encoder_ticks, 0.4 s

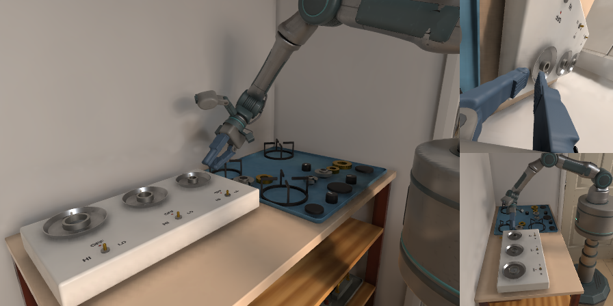R joints -8 65 76 61 63 -46, 638 282 105, -16 76 -63, -14 61 78, 15. Torso joints 317. Base. Camera -122 686 387, 81 -51 -28, -54 -84 -3
1955,2787,2911,2737,2764,1528,15,317,0,0,2048

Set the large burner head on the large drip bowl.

1954,2760,2941,2736,2734,1543,54,317,0,0,2048
